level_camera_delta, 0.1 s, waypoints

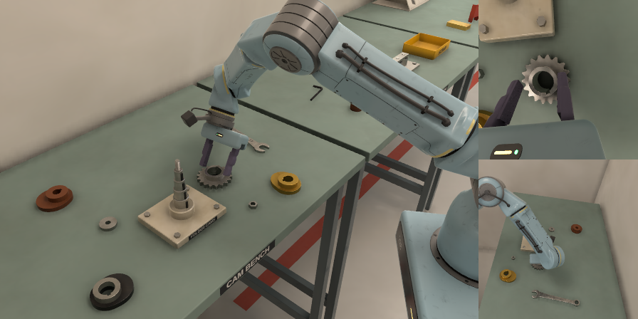R -76 602 843, -31 82 -47, -83 1 56, 55. Camera 639, 0 58 82, 100 0 0

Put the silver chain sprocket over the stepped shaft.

R502510499501499500500
